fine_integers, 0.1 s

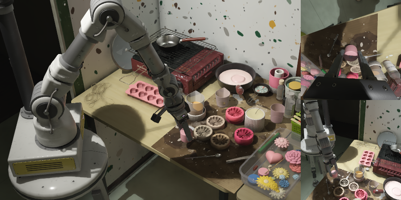R 450 65 66, 23 10 -97, -40 91 0, 42. Camera 328 -1160 1179, 1 79 -61, 100 -6 -7
45004,6490,6579,-5988,28350,688,4240

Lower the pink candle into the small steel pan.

44941,7207,11757,-5994,28376,690,3277
